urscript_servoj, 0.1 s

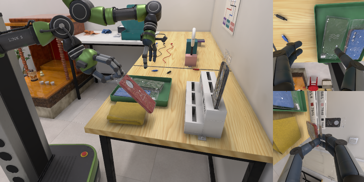R joints -25 -21 119 -18 -77 38, 479 -161 967, 90 -21 -38, 38 -5 92, 0, tips 0 -3 142, 12 7 146, -12 7 146. L joints -3 26 68 39 -104 79, 599 126 913, 0 0 -100, -36 -93 0, 87, tips 0 53 145, 12 -52 147, -12 -52 147. Torso joints 730. Base. Camera 568 -723 1203, -4 88 -47, 100 2 -4
servoj([-0.4359, -0.3650, 2.0759, -0.3186, -1.3439, 0.6604]) # right
rq_move(255) # right
set_thumb([0.000, -0.003, 0.142]) # right
set_index([0.012, 0.007, 0.146]) # right
set_middle([-0.012, 0.007, 0.146]) # right
servoj([-0.0528, 0.4560, 1.1836, 0.6831, -1.8219, 1.3719]) # left
rq_move(78) # left
set_thumb([0.000, 0.053, 0.145]) # left
set_index([0.012, -0.052, 0.147]) # left
set_middle([-0.012, -0.052, 0.147]) # left
set_torso([0.730])
set_base([0.000, 0.000, 0.0000])

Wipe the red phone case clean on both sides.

servoj([-0.4319, -0.3610, 2.0676, -0.3020, -1.3327, 0.6918]) # right
set_thumb([0.000, 0.020, 0.128]) # right
set_index([0.012, -0.015, 0.134]) # right
set_middle([-0.012, -0.016, 0.134]) # right
set_base([0.000, 0.000, 0.0001])
